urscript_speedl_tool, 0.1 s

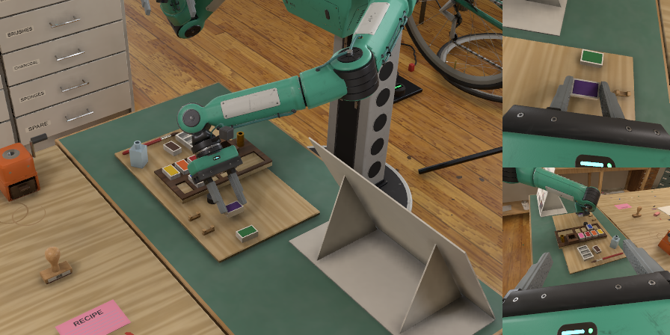R -208 900 1881, 24 31 -92, -93 -19 -31, 110. L -40 1120 1357, 41 69 -60, -83 0 -56, 41. Camera 1975, 0 60 80, 100 0 0

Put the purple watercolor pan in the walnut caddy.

speedl(in_tool([0.000, 0.000, 0.000, 0.00, 0.00, 0.00]), a=5) # right
rq_move(0) # right
speedl(in_tool([-0.040, 0.053, -0.092, -0.83, -0.12, 0.86]), a=5) # left
rq_move(181) # left
